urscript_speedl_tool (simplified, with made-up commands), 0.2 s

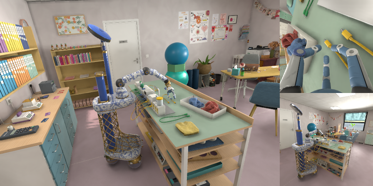R 345 742 1678, 19 65 -74, -21 76 61, 31, tips 0 -24 147, 20 11 146, -21 12 147. Base. Camera 1660, -3 36 93, 100 8 0

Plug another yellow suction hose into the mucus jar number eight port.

speedl(in_tool([-0.005, -0.004, 0.009, 0.03, -0.02, 0.15]), a=5)
rq_move(199)
set_thumb([0.000, 0.000, 0.000])
set_index([0.000, 0.000, 0.000])
set_middle([0.000, 0.000, 0.000])
set_base([0.000, 0.000, 0.00])
